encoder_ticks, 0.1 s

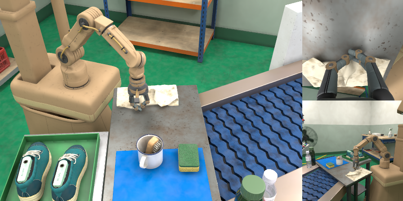R joints 10 32 97 -16 60 130, 384 -58 735, 0 0 -100, -92 -40 0, 0, tips 0 -4 120, 10 -3 121, -10 5 121. Torso joints 249. Camera 806 -909 1586, -30 69 -65, 93 37 -3
2165,2407,3149,1862,2734,3529,0,0,-4,120,10,-3,121,-10,5,121,249

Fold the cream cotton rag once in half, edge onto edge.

2150,2337,3196,1853,2760,3576,0,0,13,110,10,-14,114,-10,-10,115,249
